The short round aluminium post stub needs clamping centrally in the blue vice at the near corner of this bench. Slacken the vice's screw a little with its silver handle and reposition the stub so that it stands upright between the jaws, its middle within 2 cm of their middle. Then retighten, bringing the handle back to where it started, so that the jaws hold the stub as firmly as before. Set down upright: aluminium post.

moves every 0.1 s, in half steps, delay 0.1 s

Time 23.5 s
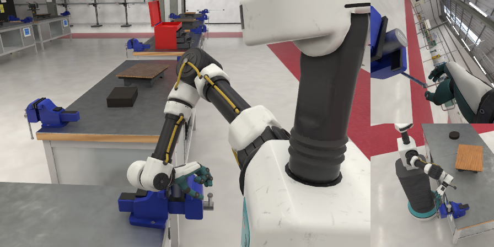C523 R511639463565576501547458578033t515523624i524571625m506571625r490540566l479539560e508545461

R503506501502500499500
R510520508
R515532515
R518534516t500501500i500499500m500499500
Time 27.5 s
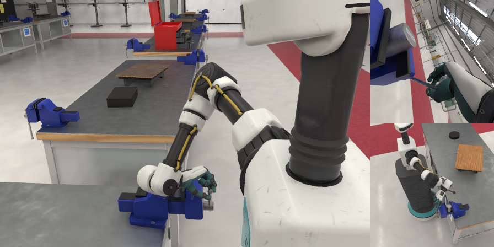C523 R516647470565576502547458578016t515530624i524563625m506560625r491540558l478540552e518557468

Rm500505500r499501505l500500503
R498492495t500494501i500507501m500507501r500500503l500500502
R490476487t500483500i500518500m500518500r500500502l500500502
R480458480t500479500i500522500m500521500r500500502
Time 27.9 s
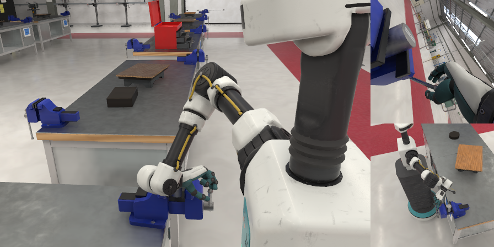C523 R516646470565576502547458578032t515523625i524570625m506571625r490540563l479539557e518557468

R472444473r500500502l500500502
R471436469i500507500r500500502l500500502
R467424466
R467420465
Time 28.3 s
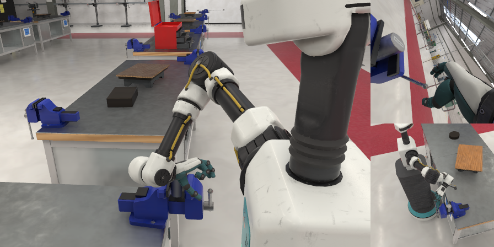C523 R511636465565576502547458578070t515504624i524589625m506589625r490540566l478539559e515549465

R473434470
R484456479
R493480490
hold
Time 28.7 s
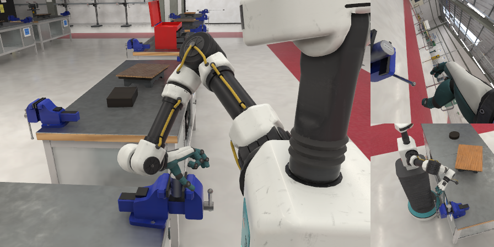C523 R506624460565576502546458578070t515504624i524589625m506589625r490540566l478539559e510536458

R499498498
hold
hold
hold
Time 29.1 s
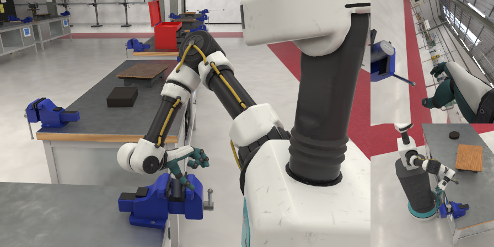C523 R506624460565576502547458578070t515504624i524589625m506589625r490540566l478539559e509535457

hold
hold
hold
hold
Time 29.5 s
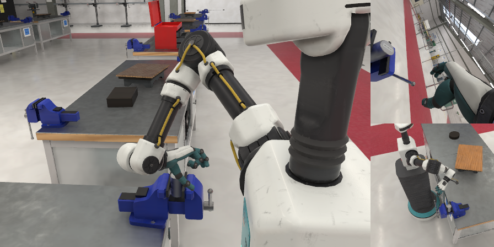C523 R506624460565576502547458578070t515504624i524589625m506589625r490540566l478539559e509535457

hold
hold
hold
hold
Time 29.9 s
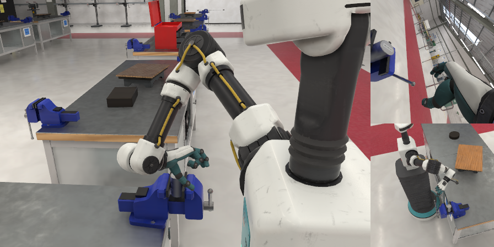C523 R506624460565576502547458578070t515504624i524589625m506589625r490540566l478539559e509535457

done
